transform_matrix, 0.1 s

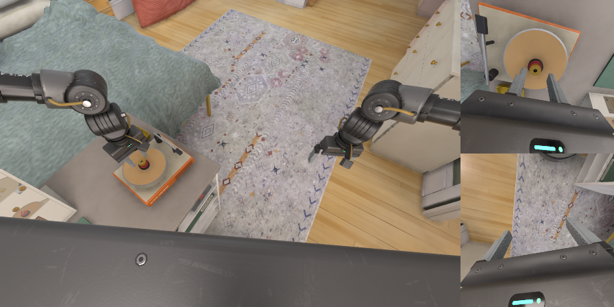R 482 -299 135, 1 -1 -100, 0 100 -1, 110. L 424 372 147, 0 0 -100, -84 54 0, 42. Base. Camera 117 37 754, 51 2 -86, 8 -100 2
right matrix: -1.000 0.000 0.006 0.482 0.000 1.000 -0.007 -0.299 -0.006 -0.007 -1.000 0.135; gripper: 0.110
left matrix: -0.540 -0.842 0.000 0.424 -0.842 0.540 -0.003 0.372 0.003 -0.002 -1.000 0.147; gripper: 0.042
base: 0.000 0.000 0.000

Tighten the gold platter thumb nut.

right matrix: -1.000 0.000 0.007 0.482 0.000 1.000 -0.007 -0.299 -0.007 -0.007 -1.000 0.136
left matrix: -0.496 -0.869 0.002 0.406 -0.869 0.496 -0.004 0.367 0.002 -0.004 -1.000 0.186
